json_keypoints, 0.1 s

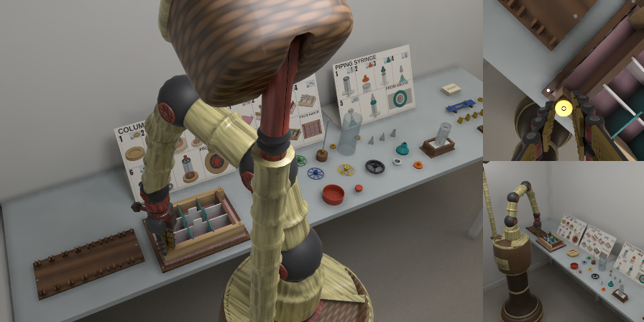R 498 8 98, 0 0 -100, 36 -93 0, 23. Base. Camera -242 515 1317, 46 -55 -69, -77 -64 0
{"arm": {"points": [497.4, 8.5, 217.6, 489.9, 28.2, 97.6, 505.1, -11.5, 97.6]}, "base": [0.0, 0.0, 0.000]}

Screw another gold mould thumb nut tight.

{"arm": {"points": [497.5, 8.0, 217.1, 493.8, 23.2, 97.1, 501.1, -7.7, 97.1]}}
